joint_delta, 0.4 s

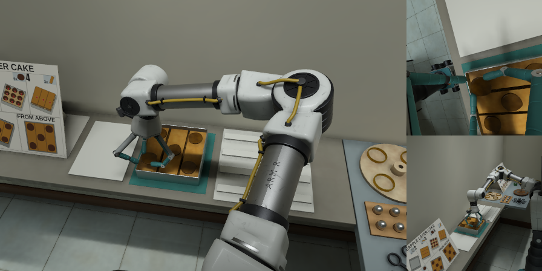R joints 108 24 -107 109 108 -67 126, 505 41 849, -16 17 -97, 66 -72 -24, 42, tips 0 -24 166, 26 12 168, -27 13 168. Torso joints 277. Base. Camera 8 -210 1610, 64 9 -77, 11 -99 -2

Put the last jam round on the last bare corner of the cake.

R483497489498480513501485t500500501i493499497m507499497
